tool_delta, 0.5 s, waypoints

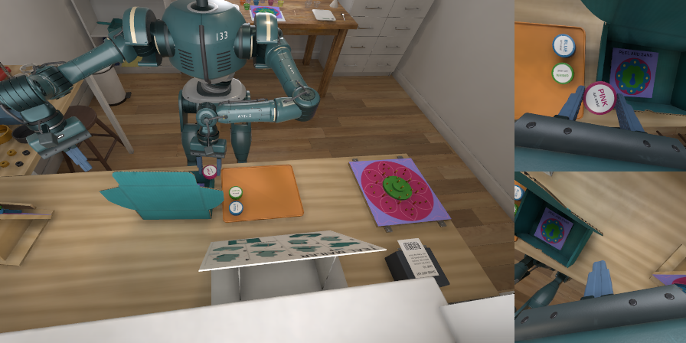R -438 524 385, 18 97 -16, -67 0 -74, 0. L -126 659 481, -3 96 -29, -100 -1 6, 52. Base. Camera 774, 5 80 59, 100 -6 0

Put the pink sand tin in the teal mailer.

R500500500 L573608537492501526494
